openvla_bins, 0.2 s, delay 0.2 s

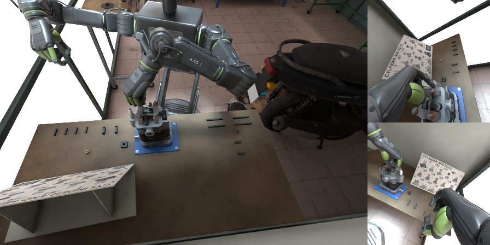R -416 -223 615, 22 51 83, 12 83 -55, 15, tips 17 26 107, 17 68 108, 7 43 74, -10 40 66, -21 39 59. L -161 -75 606, -2 55 83, 81 -48 34, 0, tips 4 -36 125, 26 -54 126, 7 -45 70, -10 -42 62, -22 -40 56. Base. Camera 1498, 3 -55 -83

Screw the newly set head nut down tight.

128 128 128 128 128 128 42 128 128 128 128 128 128 128 128 128 128 128 128 128 128 128 128 128 128 128 128 128 26 134 130 128 122 126 128 128 128 128 128 128 128 128 128 128 128 128 128
